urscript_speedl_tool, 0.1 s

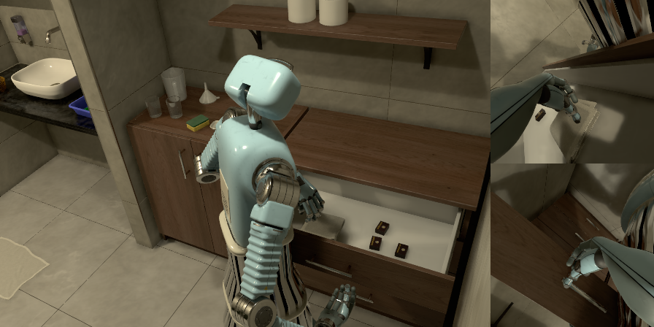R 206 1287 979, 38 -58 72, 29 81 50, 35, tips 16 63 127, 25 115 127, 7 115 127, -11 116 122, -28 119 106. L 95 1230 1296, 1 100 -1, -52 2 86, 31, tips 16 -65 127, 25 -113 127, 6 -113 127, -11 -114 122, -27 -117 106. Camera 1314, -7 60 80, 99 11 0

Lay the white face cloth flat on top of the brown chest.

speedl(in_tool([0.000, 0.000, 0.000, 0.00, 0.00, 0.00]), a=5) # right
rq_move(172) # right
set_thumb([0.000, 0.000, 0.000]) # right
set_index([0.000, 0.000, 0.000]) # right
set_middle([0.000, 0.000, 0.000]) # right
set_ring([0.000, 0.000, 0.000]) # right
set_little([0.000, 0.000, 0.000]) # right
speedl(in_tool([0.045, -0.009, 0.046, 0.00, 0.00, 0.00]), a=5) # left
rq_move(180) # left
set_thumb([0.000, 0.000, 0.000]) # left
set_index([0.000, 0.000, 0.000]) # left
set_middle([0.000, 0.000, 0.000]) # left
set_ring([0.000, 0.000, 0.000]) # left
set_little([0.000, 0.000, 0.000]) # left
